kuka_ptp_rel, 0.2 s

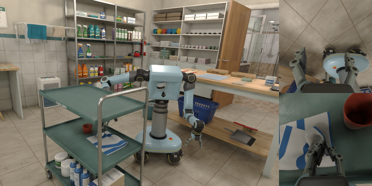R joints -18 75 114 27 -51 100, 437 -541 504, 45 -28 -85, -77 -60 -21, 2. L joints 27 0 92 0 -115 0, 450 241 420, -23 0 -97, 0 -100 0, 104. Torso joints 141. Camera 1790 -269 1233, -96 2 -27, 0 100 6

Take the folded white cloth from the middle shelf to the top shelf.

R: PTP_REL {A1 4.99, A2 -6.43, A3 0.06, A4 -0.90, A5 -10.58, A6 -3.86}
R: GRIP(0.0)
